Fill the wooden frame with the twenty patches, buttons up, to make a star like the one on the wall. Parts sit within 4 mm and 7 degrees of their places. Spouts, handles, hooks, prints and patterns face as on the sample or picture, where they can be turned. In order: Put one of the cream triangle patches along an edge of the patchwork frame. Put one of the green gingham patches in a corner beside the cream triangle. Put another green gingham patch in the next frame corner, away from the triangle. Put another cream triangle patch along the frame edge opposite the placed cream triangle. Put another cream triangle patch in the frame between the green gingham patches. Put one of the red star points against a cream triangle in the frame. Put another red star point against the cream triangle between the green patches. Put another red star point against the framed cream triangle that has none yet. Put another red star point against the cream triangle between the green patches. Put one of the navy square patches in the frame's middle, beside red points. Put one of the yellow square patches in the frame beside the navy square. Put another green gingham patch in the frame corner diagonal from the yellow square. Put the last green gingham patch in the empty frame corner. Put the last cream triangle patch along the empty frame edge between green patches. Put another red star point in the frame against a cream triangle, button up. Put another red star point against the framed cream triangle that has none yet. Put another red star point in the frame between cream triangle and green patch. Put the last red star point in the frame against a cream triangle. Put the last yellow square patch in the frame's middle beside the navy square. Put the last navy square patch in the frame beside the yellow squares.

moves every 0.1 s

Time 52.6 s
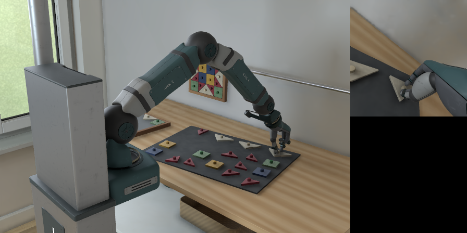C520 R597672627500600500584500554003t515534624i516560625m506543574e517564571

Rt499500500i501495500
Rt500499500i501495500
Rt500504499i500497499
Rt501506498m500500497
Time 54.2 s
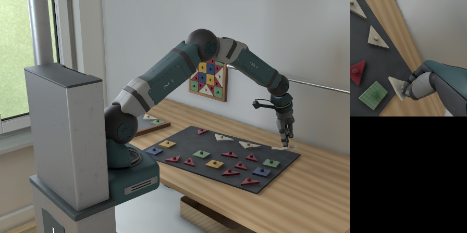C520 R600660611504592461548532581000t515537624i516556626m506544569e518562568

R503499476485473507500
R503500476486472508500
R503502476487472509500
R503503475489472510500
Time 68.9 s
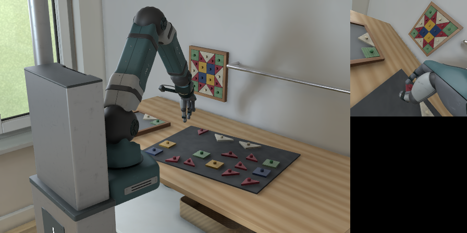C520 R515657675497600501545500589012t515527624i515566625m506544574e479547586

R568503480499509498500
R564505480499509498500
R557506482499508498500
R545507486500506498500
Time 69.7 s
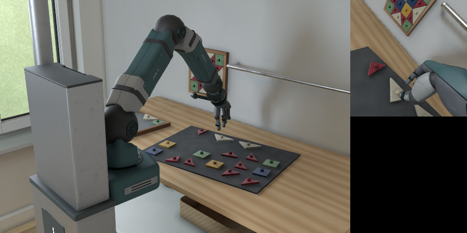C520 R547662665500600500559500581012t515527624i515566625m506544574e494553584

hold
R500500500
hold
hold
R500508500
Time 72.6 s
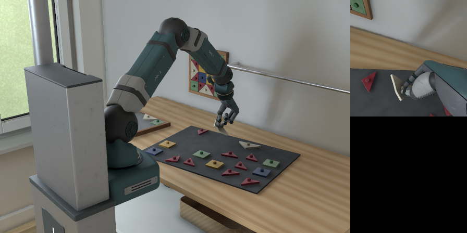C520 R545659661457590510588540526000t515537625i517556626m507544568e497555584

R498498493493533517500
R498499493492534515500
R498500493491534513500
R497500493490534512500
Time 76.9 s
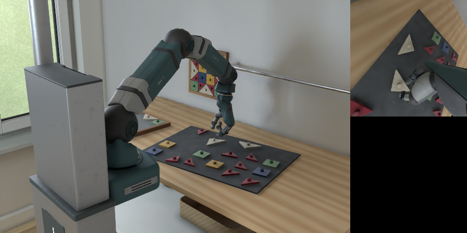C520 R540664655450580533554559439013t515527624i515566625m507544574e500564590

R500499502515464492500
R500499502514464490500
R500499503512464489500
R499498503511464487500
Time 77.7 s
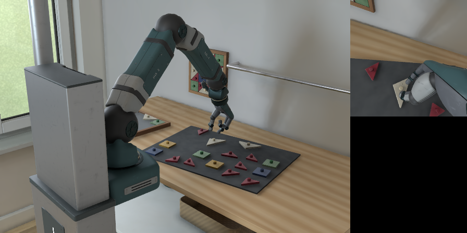C520 R539663656461592507586533537013t515527624i515566625m507544574e494552583

R495498502505465479500
R495498502504468479500
R495499501503472480500
R496500501502478483500
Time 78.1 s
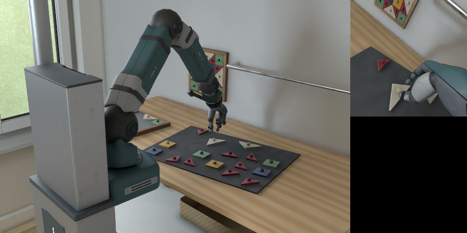C520 R539663656489599500568507573013t515527624i515566625m507544574e491548580

R497500501501484487500
R498500501500490492500
R498500501500493495500
hold
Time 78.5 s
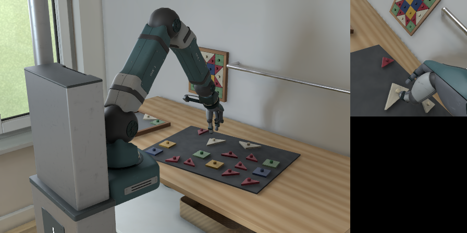C520 R538663657500600500557500582013t515527624i515566625m507544574e490547580

R499500500500499499500
hold
hold
hold
R501508500
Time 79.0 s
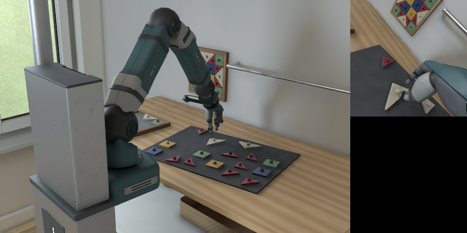C520 R538663657500600500557500582013t515527624i515566625m507544574e490547580

R501516501
R501519501
R501517501t500504500i500495500
R501513500
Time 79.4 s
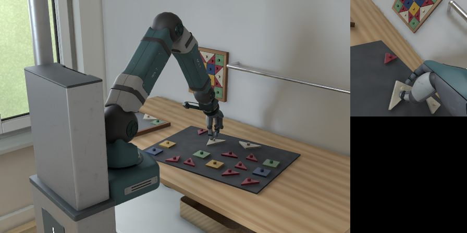C520 R538670657500600500557500582010t516529624i515564625m507544574e492551583

R500510500i500495500
R500505500t500503500i501495500
Rt500503500i501495500
Rt500503500i501495500
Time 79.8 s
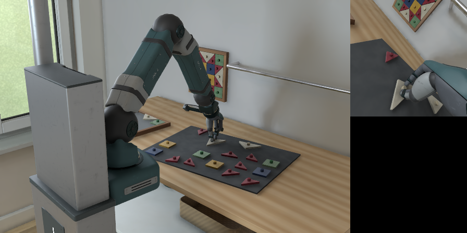C520 R539672657500600500557500582003t516533624i516558626m507544574e493552584

Rt499504500i500495500
Rt499500500i500497500
Rt500503499i501496498m500500498
Ri501496498m500500497
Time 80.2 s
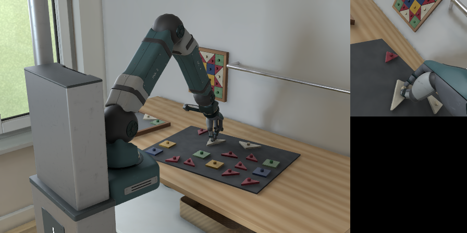C520 R538672657500600500557500582001t515534624i516556625m507544573e493552584

Rt500505499i501494498m500500497
R500500500i500495499m500500497
R499493500m500500497
R497485502
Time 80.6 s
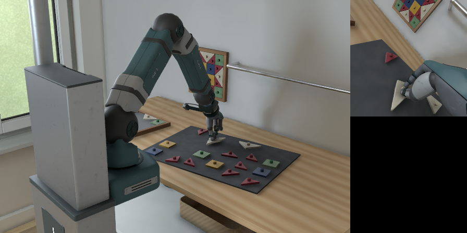C520 R538670657500600500557500582000t515535624i516555625m507544569e492552584

R485478508501498501500
R471475515501497502500
R457477523501495504500
R448482528501495505500
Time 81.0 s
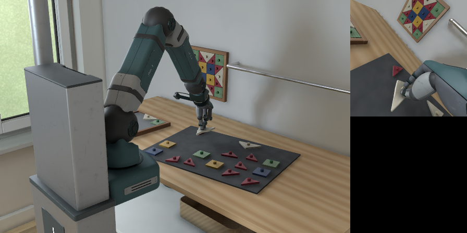C520 R525661664497600501553501585000t515535624i516555625m507544569e486547582

R442488532501495506500
R441492532501496506500
R440494533501496506500
R439497532501496506500
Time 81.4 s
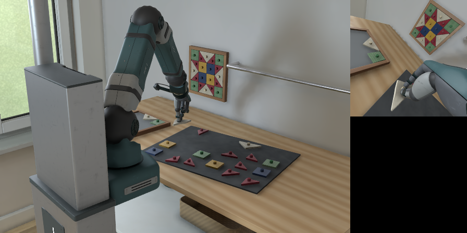C520 R501657678488599502547504588000t515535624i516555625m507544569e477546586

R439499532501496506500
R440501532500496506500
R445503530500497505500
R451506527500497505500
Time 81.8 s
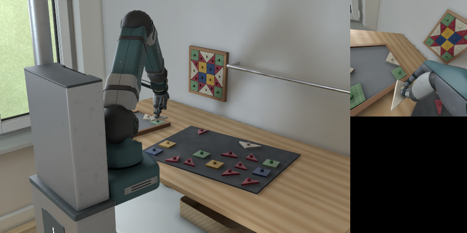C520 R478658690480598501542507590000t515535624i516555625m507544569e468550593

R461507520
R471507514500498502500
R482507509
R489507506501499501500
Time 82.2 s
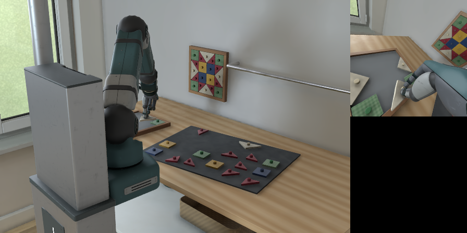C520 R467661696478597500539509592000t515535624i516555625m507544569e464555597

R495505502
hold
hold
hold
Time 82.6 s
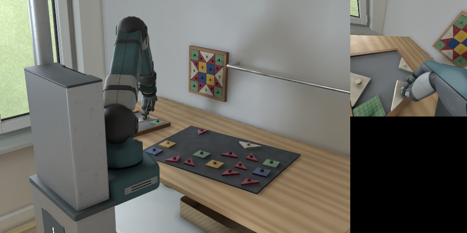C520 R466662696477597501539508592000t515535624i516555625m507544569e464556598

R500500500
hold
hold
R500505501
R500511501
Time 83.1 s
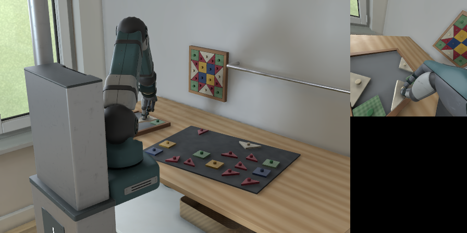C520 R466664696477597501539508592000t515535624i516555625m507544569e464556599

R500512501
R500510500t501504499m500500499
R501506498500500500500
R502505497
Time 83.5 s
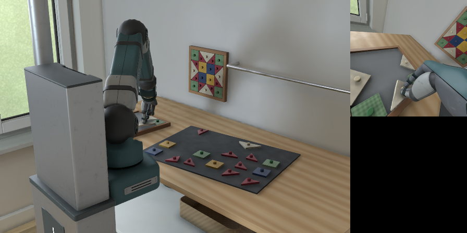C520 R467667696477597501539508592000t516535624i516555625m507544568e464558600

R502505498
R502506499t500503499i500498499
R501504499t500501500i500499500
Rt500499500i500501500
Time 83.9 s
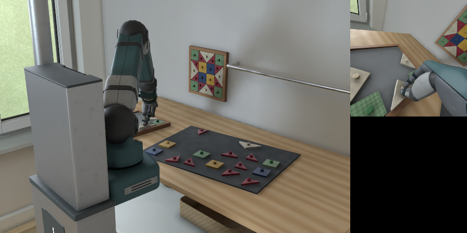C520 R467669696478597501539508592000t516535624i516555626m507544568e464559601

R500500500t500496500i500503500
Rt500495500i499505500
Rt500491500i499512500m500500502
Rt500495500i499509500
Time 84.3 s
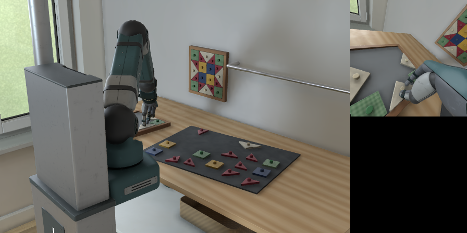C520 R467669696478597501539508592010t516528624i515563625m507544569e464559601

Rm500501503
Rm500500502
Rm500500502
Rt499500500m500500502
hold
Rm499500502
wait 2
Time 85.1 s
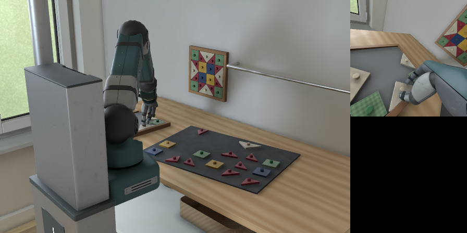C520 R467669696478597501539508592013t515527624i515567626m506544574e464559601

R501492499
R503484496500501500500
R514480485500502500500
R527481472500503499500
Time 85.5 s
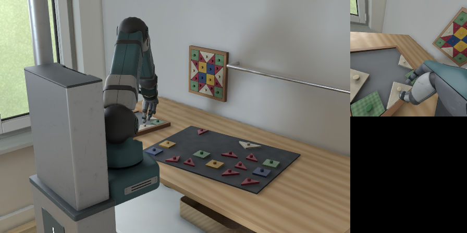C520 R469664693478597501541508591013t515527624i515567626m506544574e465555597

R538484460500504498500
R545487452500505497500
R548491449500506497500
R549494449499506496500
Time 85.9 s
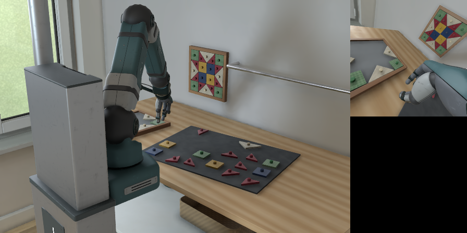C520 R486659675482598503548506588013t515527624i515567626m506544574e470544585

R549496449499507496500
R550496448499508496500
R550497448499508496500
R550498449498508496500
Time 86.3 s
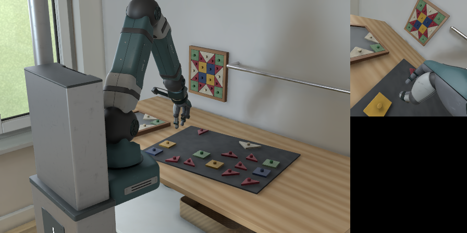C520 R506657654487599505557504582013t515527624i515567626m506544574e475537573

R551500448498509496500
R552500447498510496500
R552501447498511496500
R552502447498511496500
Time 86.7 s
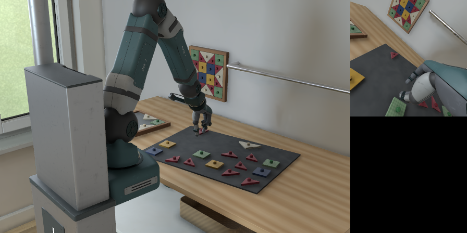C520 R525657633493600504568502573013t515527624i515567626m506544574e480534564

R551503448498511496500
R551504448498511497500
R548506450497511497500
R544507455498510497500
